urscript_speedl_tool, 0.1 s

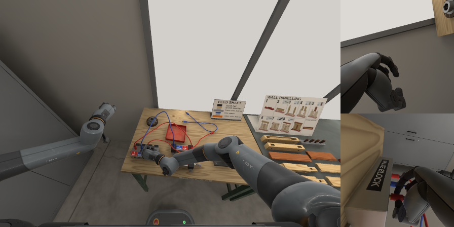R -151 705 373, -24 41 88, -95 -28 -14, 4, tips 13 31 107, 25 58 110, 6 45 63, -14 43 56. L -380 451 466, -69 39 61, -59 19 -78, 14, tips 18 -25 108, 26 -68 109, 6 -44 75, -13 -40 67. Base. Camera 771, 0 71 70, 100 0 0

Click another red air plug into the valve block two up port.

speedl(in_tool([-0.034, 0.003, 0.003, 0.00, 0.00, 0.00]), a=5) # right
rq_move(229) # right
set_thumb([-0.001, -0.051, 0.001]) # right
set_index([0.001, 0.062, 0.000]) # right
set_middle([0.000, 0.000, 0.019]) # right
set_ring([-0.002, -0.006, 0.021]) # right
speedl(in_tool([0.000, 0.000, 0.000, 0.00, 0.00, 0.00]), a=5) # left
rq_move(217) # left
set_thumb([0.000, 0.000, 0.000]) # left
set_index([0.000, 0.000, 0.000]) # left
set_middle([0.000, 0.000, 0.000]) # left
set_ring([0.000, 0.000, 0.000]) # left
set_base([0.000, 0.000, 0.00])
